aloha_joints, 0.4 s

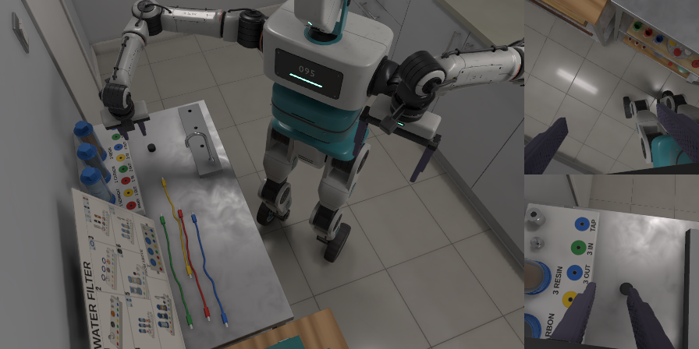R joints 104 64 -111 92 88 -100 156, 419 -464 963, -22 -26 -94, -77 64 1, 46. L joints -7 130 39 109 137 -100 39, 326 297 1228, 0 0 -100, 0 -100 0, 128. Torso joints 394. Base. Camera 951 353 1962, -50 -31 -81, -53 85 0
[-0.117, 2.263, 0.676, 1.896, 2.397, -1.738, 0.686, 1.00, 1.812, 1.116, -1.934, 1.602, 1.536, -1.743, 2.720, 0.36, 0.394, 0.000, 0.000, 0.000]

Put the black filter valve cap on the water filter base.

[-0.128, 2.270, 0.677, 1.889, 2.395, -1.732, 0.682, 1.00, 1.807, 1.108, -1.935, 1.590, 1.536, -1.739, 2.714, 0.36, 0.394, -0.052, -0.001, 0.028]
